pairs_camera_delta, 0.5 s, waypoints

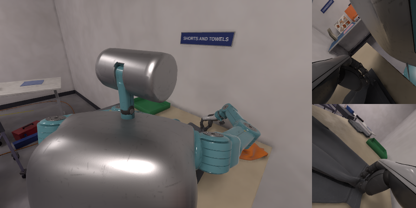R 345 177 999, -8 88 47, -73 -37 57, 0, tips 18 43 123, 25 58 126, 4 54 124. L 133 319 647, -5 89 45, -73 -34 60, 0, tips 14 -44 122, 24 -55 124, 4 -57 125. Base. Camera 1438, 2 -91 -42

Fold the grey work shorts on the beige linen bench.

R: position x=+1 y=+7 z=+2 rotation rx=+8.4 ry=-3.0 rz=+8.5 thumb thumb_x=+1 thumb_y=+24 thumb_z=-12 index index_x=-5 index_y=-20 index_z=-9 middle middle_x=+1 middle_y=-7 middle_z=-3 | L: position x=+5 y=+23 z=+5 rotation rx=+3.6 ry=-3.0 rz=+2.6 grip=+1 thumb thumb_x=+4 thumb_y=-22 thumb_z=-11 index index_x=-5 index_y=+15 index_z=-7 middle middle_x=+1 middle_y=+9 middle_z=-4 | base forward=+0 left=+0 turn_left=+0.0
